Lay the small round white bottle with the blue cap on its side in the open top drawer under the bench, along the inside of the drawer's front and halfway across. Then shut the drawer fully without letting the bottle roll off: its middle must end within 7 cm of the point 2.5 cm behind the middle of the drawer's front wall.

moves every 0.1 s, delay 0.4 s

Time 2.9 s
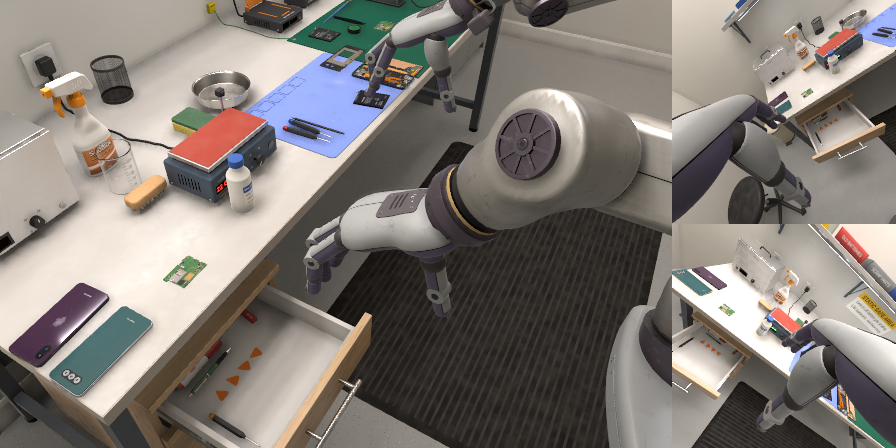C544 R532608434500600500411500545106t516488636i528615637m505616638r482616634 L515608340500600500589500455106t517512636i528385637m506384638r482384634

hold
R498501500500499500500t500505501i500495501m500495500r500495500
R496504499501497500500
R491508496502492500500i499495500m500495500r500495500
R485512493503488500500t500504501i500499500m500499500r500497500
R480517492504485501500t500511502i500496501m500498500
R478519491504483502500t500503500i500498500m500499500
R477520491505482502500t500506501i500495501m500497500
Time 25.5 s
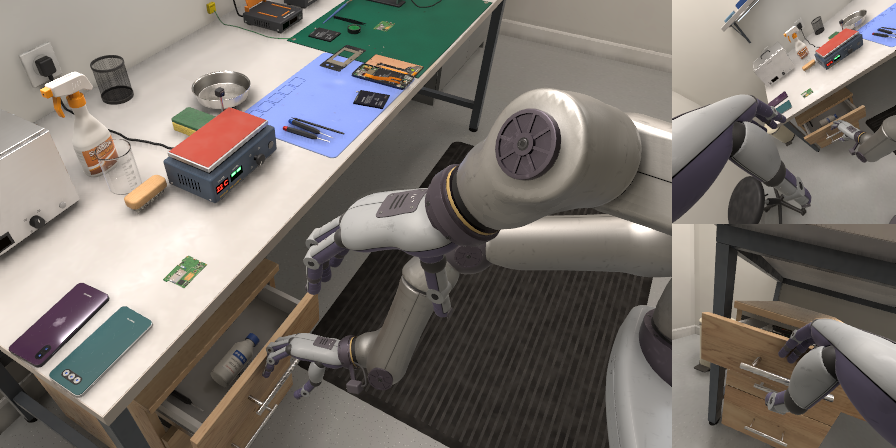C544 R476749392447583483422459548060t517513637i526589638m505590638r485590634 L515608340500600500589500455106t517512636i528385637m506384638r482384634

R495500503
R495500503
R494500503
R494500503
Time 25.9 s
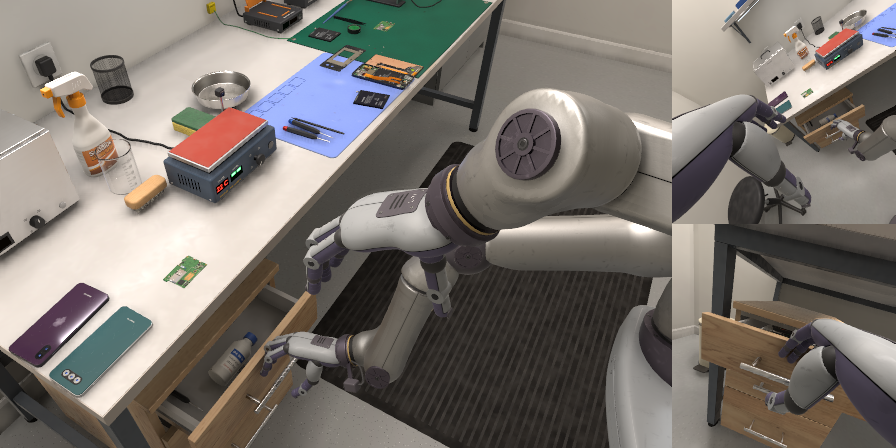C544 R474749393447583483422459548060t517513637i526589638m506590638r485590634 L515608340500600500589500455106t517512636i528385637m505384638r482384634

R494500503
R495500503
R495500503
R494500503
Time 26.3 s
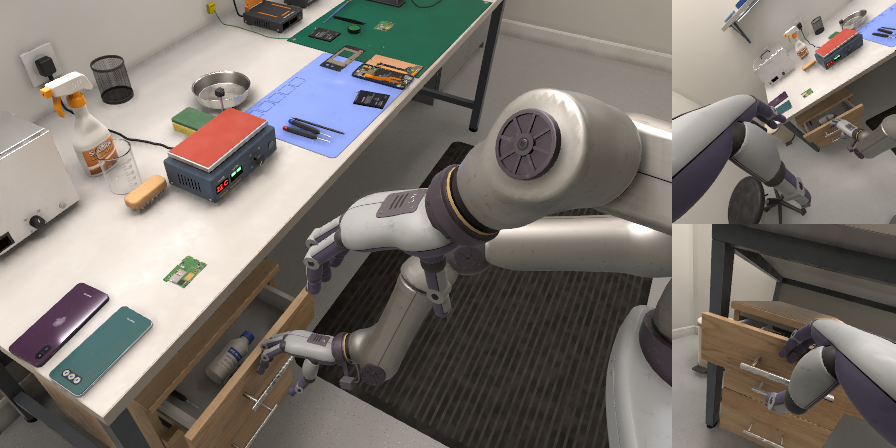C544 R473749394447583483422459548060t517513637i526589638m505590638r485590634 L515608340500600500589500455106t517512636i528385637m505384638r482384634

R494500503
R494500503
R495500503
R495500503
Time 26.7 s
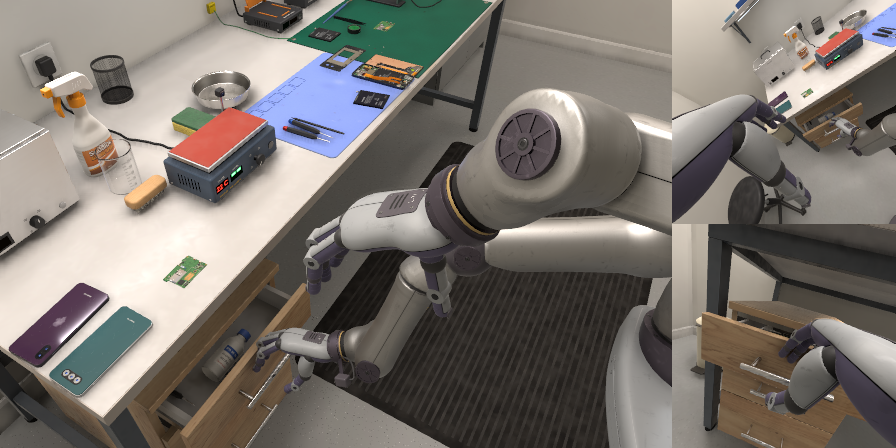C544 R470749395447583483422459548060t517513637i526589638m505590638r485590634 L515608340500600500589500455106t517512636i528385637m505384638r482384634

R494500504
R494500504
R495500503
R495500503
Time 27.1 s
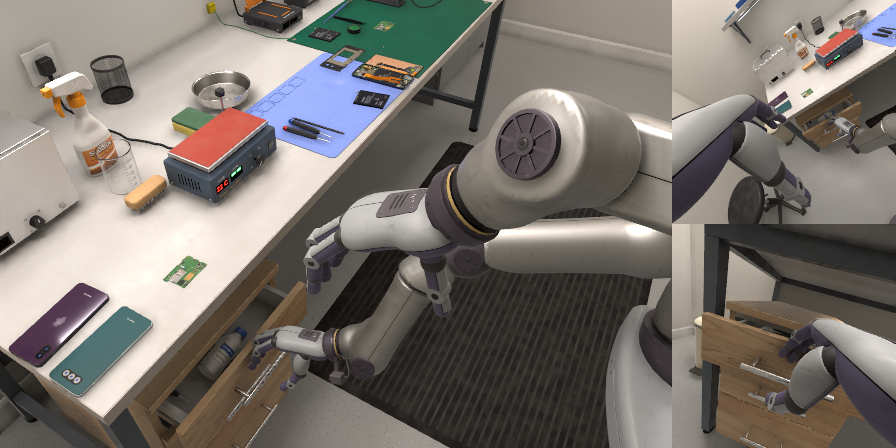C544 R468749397447583483422459548060t517513637i526589638m505590638r485590634 L515608340500600500589500455106t517512636i528385637m505384638r482384634

R494500503
R494501503
R495500503
R495500503
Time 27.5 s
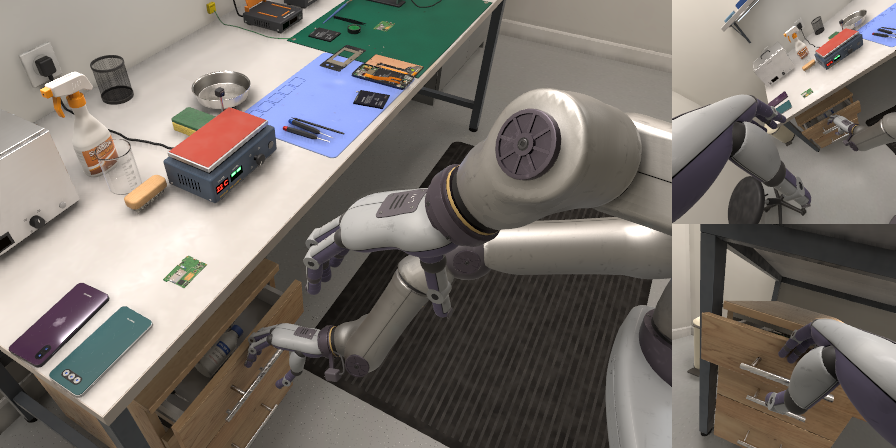C544 R466749398447583483422459548060t517513637i526589638m505590638r485590634 L515608340500600500589500455106t517512636i528385637m505384638r482384634

R494500503
R494500503
R495500503
R495500503
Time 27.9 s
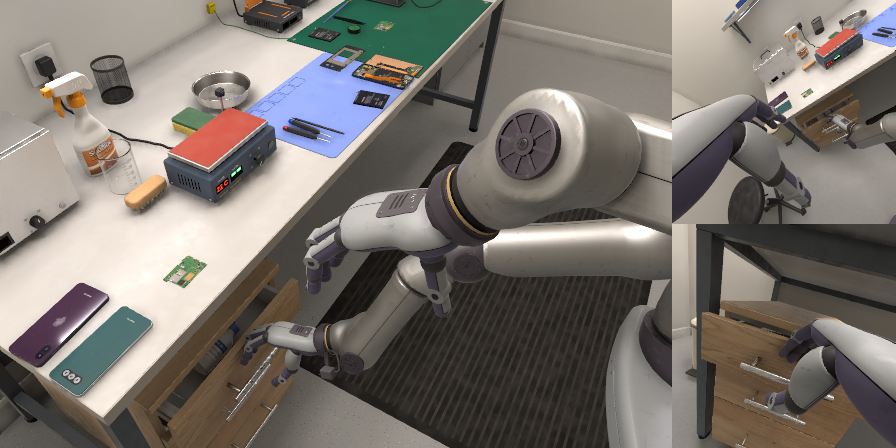C544 R463749399447583483422459548060t517513637i526589638m506590638r485590634 L515608340500600500589500455106t517512636i528385637m506384638r482384634

R495500503
R495500503
R496500503m500501501
R496500502
